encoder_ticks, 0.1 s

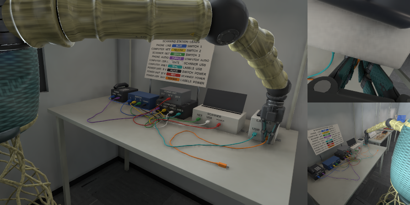R joints 98 47 42 51 -56 -63 -11, 868 -671 822, 0 0 -100, 6 -100 0, 10. Torso joints 684. Base. Camera -67 -806 1188, 73 63 -27, 66 -75 4
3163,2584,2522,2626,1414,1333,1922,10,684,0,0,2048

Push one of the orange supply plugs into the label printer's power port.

3161,2580,2525,2618,1417,1338,1922,0,684,0,0,2048
